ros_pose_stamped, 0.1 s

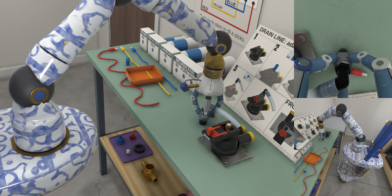R 572 -79 42, -2 3 -100, 63 78 2, 25, tips 0 -20 146, 18 10 146, -17 10 147. Base. Camera -20 -788 674, 39 74 -54, 89 -45 3
pose: {position: {x: 0.5718, y: -0.0794, z: 0.0419}, orientation: {x: -0.335, y: -0.942, z: -0.013, w: 0.013}}
gripper: {position: 0.0246}
thumb: {thumb_x: 0.0000, thumb_y: -0.0204, thumb_z: 0.1460}
index: {index_x: 0.0180, index_y: 0.0097, index_z: 0.1461}
middle: {middle_x: -0.0175, middle_y: 0.0098, middle_z: 0.1466}
base: {forward: 0.0000, left: 0.0000, turn_left: 0.000}

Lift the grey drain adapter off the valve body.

pose: {position: {x: 0.5718, y: -0.0793, z: 0.0422}, orientation: {x: -0.335, y: -0.942, z: -0.013, w: 0.013}}
gripper: {position: 0.0280}
thumb: {thumb_x: 0.0000, thumb_y: -0.0221, thumb_z: 0.1462}
index: {index_x: 0.0199, index_y: 0.0111, index_z: 0.1463}
middle: {middle_x: -0.0191, middle_y: 0.0114, middle_z: 0.1468}
base: {forward: 0.0001, left: 0.0002, turn_left: 0.000}
